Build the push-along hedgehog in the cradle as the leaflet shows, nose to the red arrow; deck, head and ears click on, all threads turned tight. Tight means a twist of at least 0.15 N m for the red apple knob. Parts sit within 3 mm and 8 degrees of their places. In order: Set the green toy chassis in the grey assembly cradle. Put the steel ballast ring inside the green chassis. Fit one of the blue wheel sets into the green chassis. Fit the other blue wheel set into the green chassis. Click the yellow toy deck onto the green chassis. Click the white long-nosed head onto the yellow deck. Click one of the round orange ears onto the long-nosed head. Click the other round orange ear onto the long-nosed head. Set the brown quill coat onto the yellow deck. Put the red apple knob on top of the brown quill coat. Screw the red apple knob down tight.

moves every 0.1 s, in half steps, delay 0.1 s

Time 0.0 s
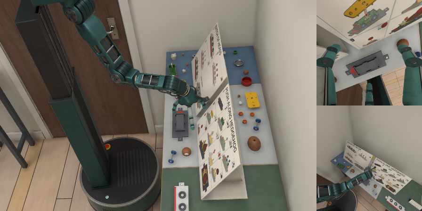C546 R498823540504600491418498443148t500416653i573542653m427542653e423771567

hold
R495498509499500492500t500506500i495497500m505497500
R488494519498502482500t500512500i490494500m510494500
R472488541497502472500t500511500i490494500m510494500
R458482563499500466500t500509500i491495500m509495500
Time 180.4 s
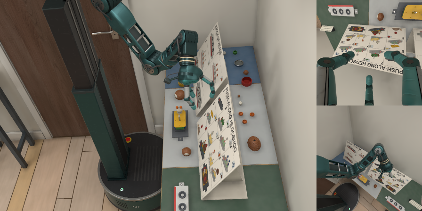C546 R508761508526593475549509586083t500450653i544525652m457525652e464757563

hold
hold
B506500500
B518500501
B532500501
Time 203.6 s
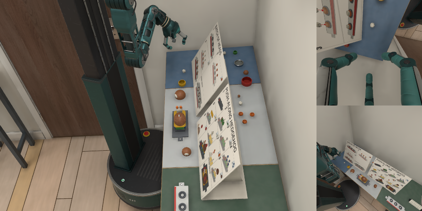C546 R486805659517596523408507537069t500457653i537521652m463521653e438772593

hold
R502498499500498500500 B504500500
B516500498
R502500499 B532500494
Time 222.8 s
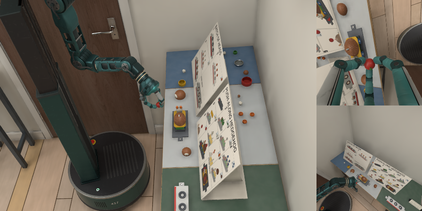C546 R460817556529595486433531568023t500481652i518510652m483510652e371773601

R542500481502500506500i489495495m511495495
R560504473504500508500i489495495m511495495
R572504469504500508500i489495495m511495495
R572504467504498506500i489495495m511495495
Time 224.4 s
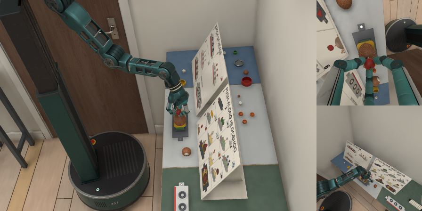C546 R484821546493599507429489569023t500481652i518510652m483510651e416757581

Ri488495495m511495495
Ri488495495m511495495
Ri488495495m511495495
Rt500506498i488495494m511495495
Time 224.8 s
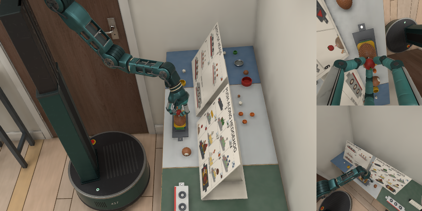C546 R484821545493599507429490569023t500481652i518510652m483510652e416757581

Ri488495494m511495495
Ri488495494m511495495
Ri489495495m511495495
R500502500i489495495m511495495
R498506500i489495494m511495495
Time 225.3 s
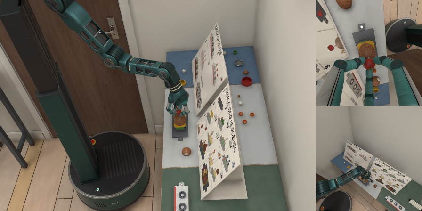C546 R484821545493599507429490569023t500481652i517510652m483510652e416757581

R498510500i489495494m511495495
R498512500i488495494m511495495
R500510500i489495495m511495495
R500508500i489495495m511495495
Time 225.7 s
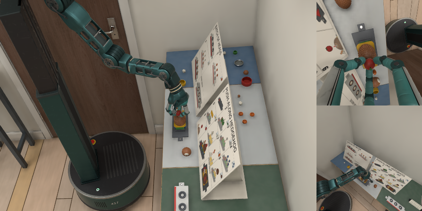C546 R484823545493599507429490569023t500481652i517510652m483510652e416757581

R500506500i489495495m511495495
R500504500i489495495m511495495
Rt500507497i489495495m511495495
Ri489495495m511495495
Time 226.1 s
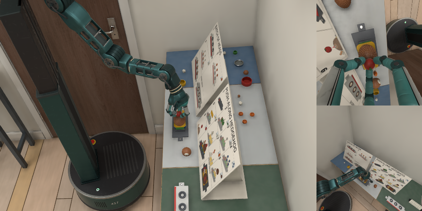C546 R484824545493599507429490569023t500480652i517510652m483510652e416757580

Ri489495495m511495495
Ri489495495m511495495
Ri489495495m511495495
Ri489495495m511495495
Ri489495495m511495495
Ri489495495m511495495
Ri489495495m511495495
R500502500500514500500i489495495m511495495
R500502500500538500500i489495495m511495495
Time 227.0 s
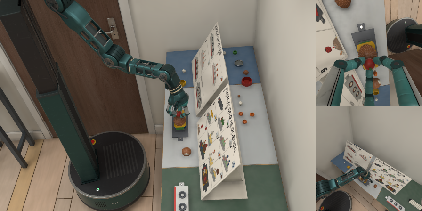C546 R484824545493599508429489570023t500480652i517510652m483510652e416757580

R500504500500562500500
R498504500500578500500
R498502500500586500500
R498502500498588502500
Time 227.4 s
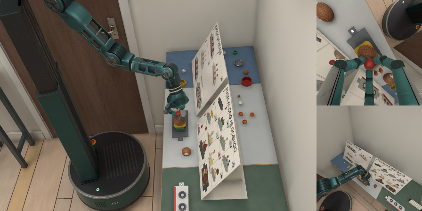C546 R484824545497599510467489594023t500481652i517510652m483510651e419755581

R498502500498588502500
R498502502500588502500
R498502502500584500500
R498502502500576500500
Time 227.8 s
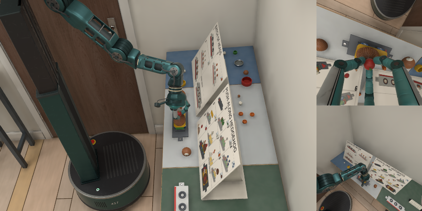C546 R484825545503599510529489595023t500481652i517510652m483510651e427749580

R498502502500554502500
R500502500500526502500
hold
hold
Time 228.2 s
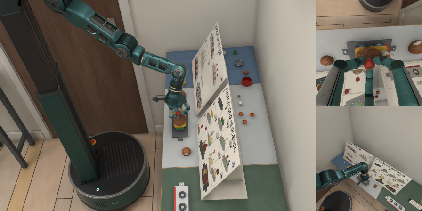C546 R484825545506599508557490581023t500481652i517510652m483510651e433741577

Rt500505498i492496497m508496497
Rt500502499i497499499m503499499
Rt500499500i501500500m499500500
Rt500499500
Rt500498500i501501500m499501500
R500500500t500497500i502501500m498501500
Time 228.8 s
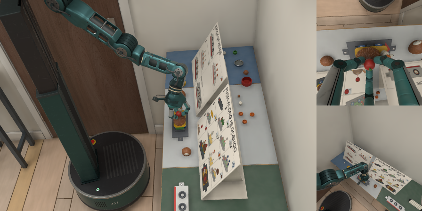C546 R484825545506600508557490581026t500479652i519511652m481511652e433741577

Rt500497500i503502500m497502500
Ri502501500m498501500
Rt500498500m498501500
Rt500498500i501501500
R500500500502500500500
R500498500506502496500
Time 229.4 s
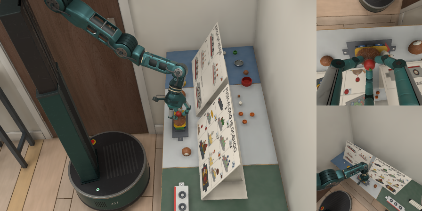C546 R484825545506600508557490582033t500475652i521512652m478512652e433741577

R500496500510502492500
R498494500514500490500
R498492498516494488500
R500494496512470492500
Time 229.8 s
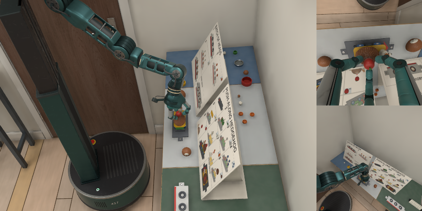C546 R484824546510598514557482580035t500474652i522513652m478513652e430744576

R502498498506446498500
R504500498502432500500m499500500
R502500500500432500500
R500500500500456500500
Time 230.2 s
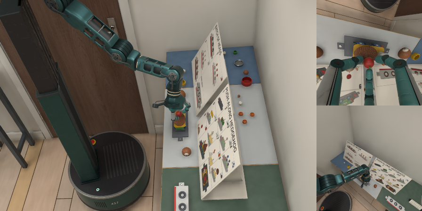C546 R484823545506597524528476593035t500474652i522513652m478513652e427746575

R500500500
R500500500500498498500
R500500500
hold
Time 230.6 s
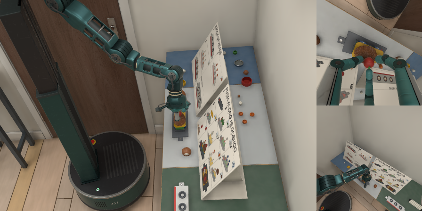C546 R484823545502597524509476597035t500474652i522513652m477513652e426747575

Rt500502500i499499500m501499500
Rt500504500i497498500m503498500
Rt500504500
Rt500504500i497498500m503498500
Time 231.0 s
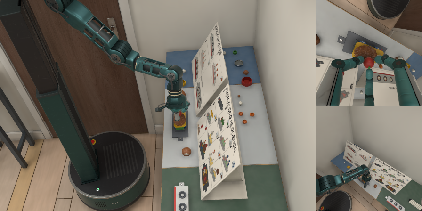C546 R484823545502597524509476597031t500477652i521512652m479512652e426748575

Rt500504500i497498500m503498500
Rt500499500i497498500m503498500
Rt500502499i498499499m502499499
Rt500507497i492495496m508496496
Rt500511495i487493493m512493493
hold
Rt500511496i488493494m512493494
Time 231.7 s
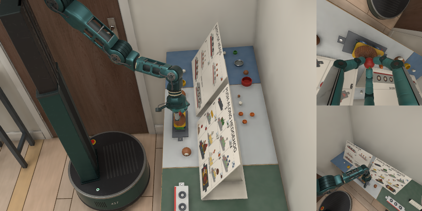C546 R484823545502597524509476597022t500480652i517510651m483510651e426748575

Rt500510496
hold
R500500500
R500502500500506500500
R498502500500532500500
R498504502500562500500
R498504502500586502500
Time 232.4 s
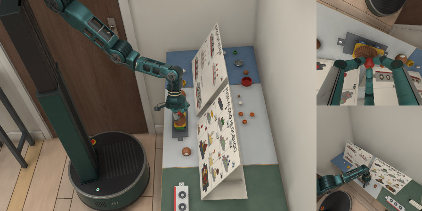C546 R484824545506597524523476594022t500481652i517510651m483510651e426747575

R496504504500600502500t500511495i487493493m512493494
R498504504500606500500t500512495i486492493m514493494
R498504504500606500500
R498504504502606502500
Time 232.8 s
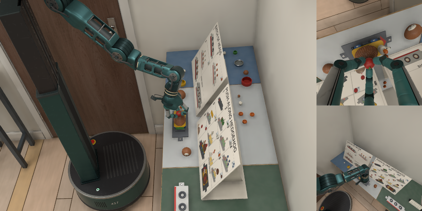C546 R484824545520597514579476557021t500481652i517510651m483510651e429745574

R498504504502608502500m514493493
R500504504502608500500
R500504504500608500500
R500504504502606500500
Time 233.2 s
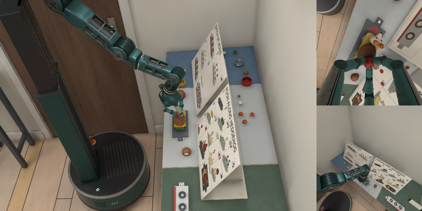C546 R484824546524597496596475487021t500481652i517510651m484509651e431742572

R502502504502606500500
R502504502502608500500
R504504502502608500500
R504504502502606500500
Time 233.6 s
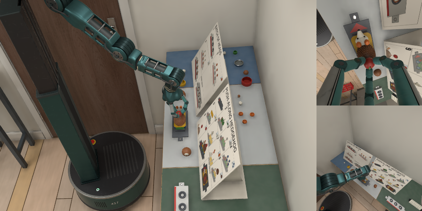C546 R484824546515597480560475424021t500481652i517510651m484509651e430742572

R504504500500606498500
R504504500500608498500
R504504498500608498500
R504504498500606498500
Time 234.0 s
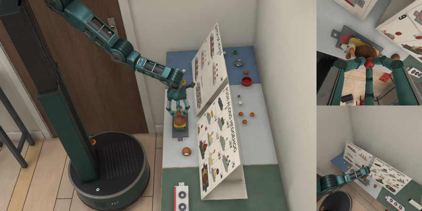C546 R484824546497597475491475403021t500481652i517510651m484509651e428744572

R502504496500606498500
R502504496500608498500
R502504496500608498500
R502504496498606498500
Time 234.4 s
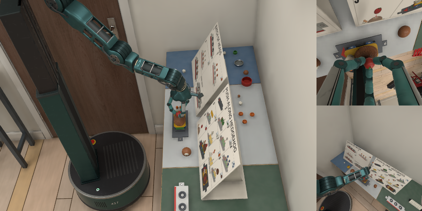C546 R484824546481597484427475436021t500481652i517510651m484509651e426747573

R500504496498604500500
R500504496498596500500t500512494i486493493m514494493
R500504498498582498500i486493493m514494493
R500504498498550498500i486493493m514494493
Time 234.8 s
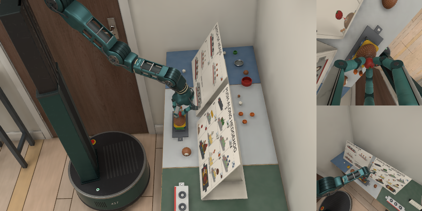C546 R485824546475597500403475499021t500481652i517510651m484510651e424749574

Ri486493493m514494493
Ri486493493m514494493
Ri486493493m514494493
Rt500509496i489495495m511495495
R498502500t500503499i496498499m504498499
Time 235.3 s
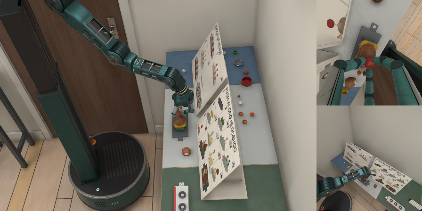C546 R485824546476597503404476514021t500481651i517510651m483510651e424749575

R498500500t500499500i501500500m499500500
Rt500499500
R500500500500494500500t500499500i501501500m498501500
R500498502500466500500t500498500i502501500m498501500
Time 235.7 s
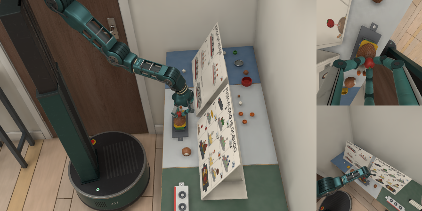C546 R484824546476597503404476513025t500479652i518510651m482510651e423750575

R500498502500432500500t500497500i503502500m497501500
R500498504500404500500
R498500504500390500500i501500500
R498500504500386500500t500499500i501501500m499501500
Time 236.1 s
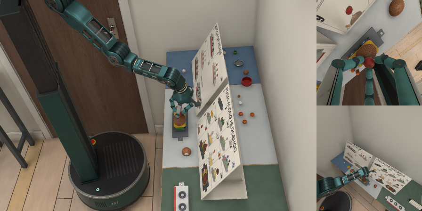C546 R484823546477597491410476464031t500476652i521512652m480512651e424749574

R498500502502384500500t500498500i501501501m498501501
R498500502502384500500
R498500500500384500500i501501501
R496500500500384502500
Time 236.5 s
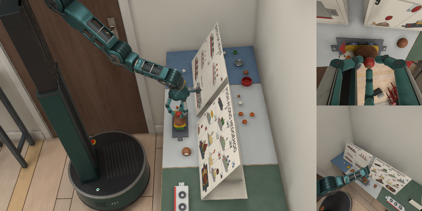C546 R484824546492597477465476409034t500474652i522513652m478513652e426747573

R498498500500384502500
R498498500502384500500
R496500500502384500500
R496500500500386502500
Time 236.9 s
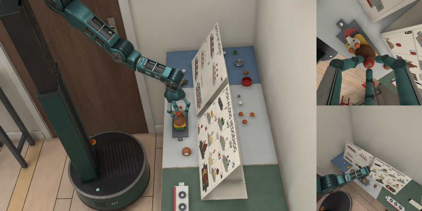C546 R484823546511597478543476413035t500474652i522513653m478513652e429743571

R498500498500384502500
R500498498500384500500
R498498498500384500500
R498500498500384500500
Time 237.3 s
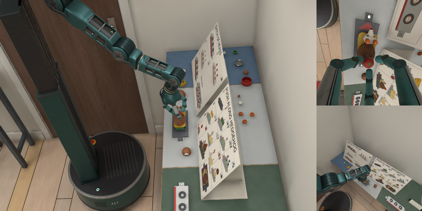C546 R484823545524597494593476473035t500474652i522513653m478513652e431741572

R500500498500384500500
R502500498500384500500
R502502498498386500500
R502500498498386500500
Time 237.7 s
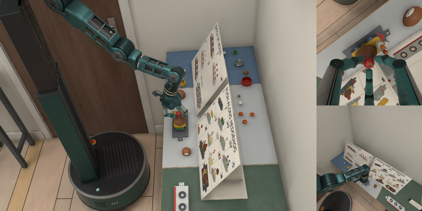C546 R484823545521597513583475550035t500474652i522513653m478513652e430743573

R502500500498386500500
R504500500500394500500
R502500500500412500500
R502500498498448500500
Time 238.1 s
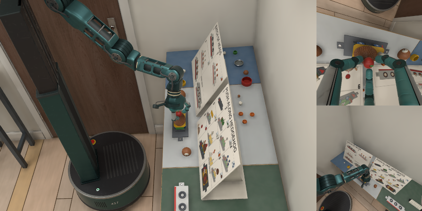C546 R484823545506597524524475594035t500474652i522513653m478513652e427746575

R500502500498480500500
hold
hold
Rt500502500i497498500m502499500
Rt500504500i495497500m504498500
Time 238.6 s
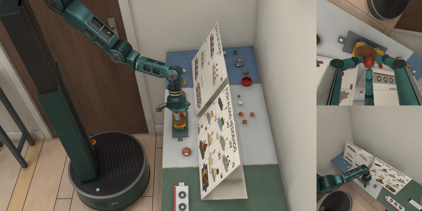C546 R484824545502597524509476597035t500474652i522513653m478513652e426747575

hold
Rt500504500i496498500m504498500
Rt500500501i499499499m501500500
Rt500504498i493496496m506497497
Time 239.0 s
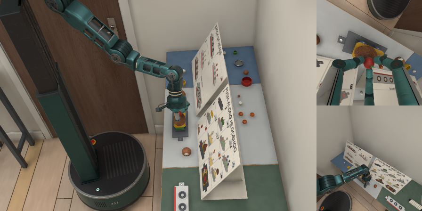C546 R484824545502597524509476597026t500478652i518510653m482510652e426747575

Rt500507497i490494495m508495496
Rt500505497i493496497m506496497
Rt500506498i492496497m507496497
Rt500507497i491495496m508495496
Rt500508497i490494495m509494495
hold
R500500500500506500500
R498502500500532500500
R496502500500562500500
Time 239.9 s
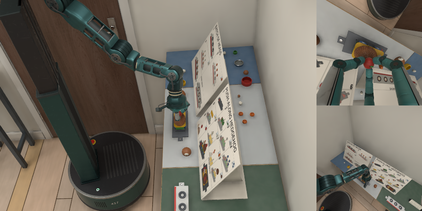C546 R484824545502597524511476597022t500479652i516509652m484509651e427747575

R496502502500586500500
R496502502500600500500t500508496i489494495m510494495
R496502502500606500500t500510496i488493494m511493495
R496502504500606500500t500511495i486492493m513492493
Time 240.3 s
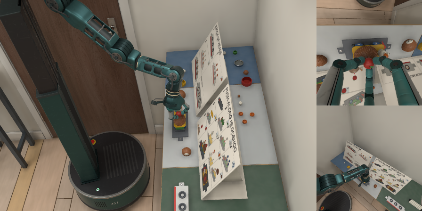C546 R484824545515597519560476576022t500479652i516509651m484509651e428745575

R498502504500606500500m513492493
R498502504502606500500m513492493
R500502504502608502500m513492493
R500502504502608502500
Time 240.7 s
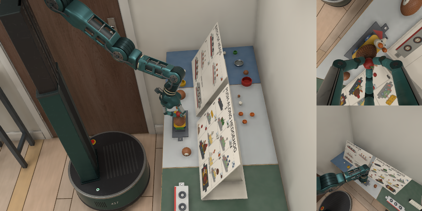C546 R484824546525597503596475514022t500480651i516509651m484509651e430743573

R500502504500606500500
R500502504500606500500
R502502504500606500500
R502502504502606500500
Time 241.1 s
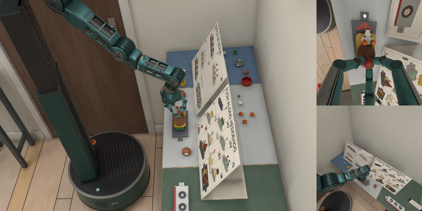C546 R484824546520597485579475444022t500480651i516509651m484509651e431741572

R502502502502606500500
R504502500500608500500
R504502500500608498500
R504502500500608498500
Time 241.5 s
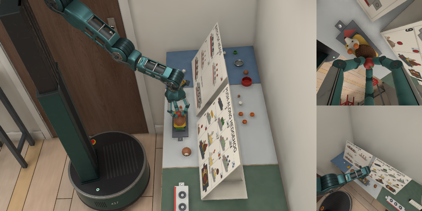C546 R484824546504597476519476405022t500480651i516509651m484509651e430742571

R504502500500606498500
R504502498500606500500
R504502498500606498500
R504502498498606498500
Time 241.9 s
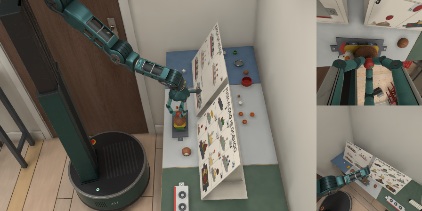C546 R484824546486597480448476418022t500480651i516509651m484509651e427746572

R502502496498606498500
R502502496498606500500
R502502496498596500500
R502502496498580498500
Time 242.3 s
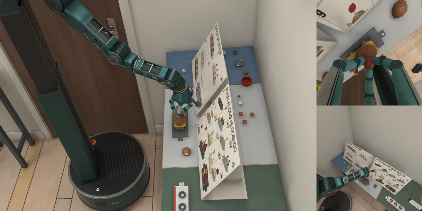C546 R484824546476597495406475476022t500480651i516509651m484509651e424748574

R502502498498550498500
hold
hold
hold
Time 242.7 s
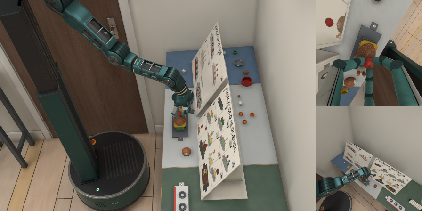C546 R484824546476597504404475513022t500480651i516509651m484509651e424749575

R502500500t500506498i493496497m506495497
Rt500499500i499500500m501500500
R502498498i501500500m499500500
R500498500498494500500t500498500i501501500m499501500
R500498500500466500500t500498500i502501500m498501500
R500498502500432500500t500498500m498501500
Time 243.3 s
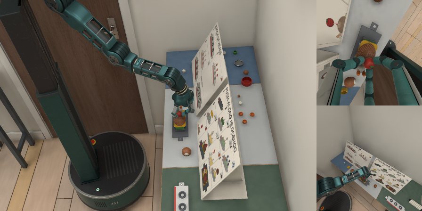C546 R484824546476597503404475512026t500477652i518510652m482510652e424750575

R500498502500406500500i502501500
R498500504500392500500i503502500m498501500
R498500502502386500500t500499500m498501500
R498500502502384500500i503502500m498501500
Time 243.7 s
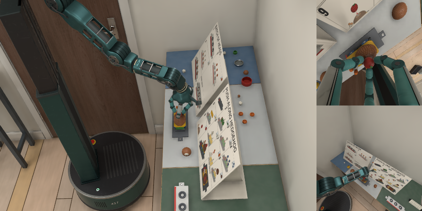C546 R484824546478597488414475456030t500476652i520511652m480511652e424749574

R498498502500384500500m498501501
R498500502500384500500t500499501
R498500500502384500500
R498500500502384500500
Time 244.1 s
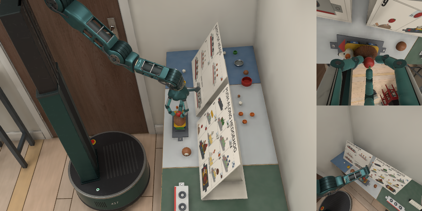C546 R484824546494597476475475407035t500475652i523513652m478513652e426746573

R496498500500384500500
R496498500500384502500
R498498498500384502500
R498500498500384500500
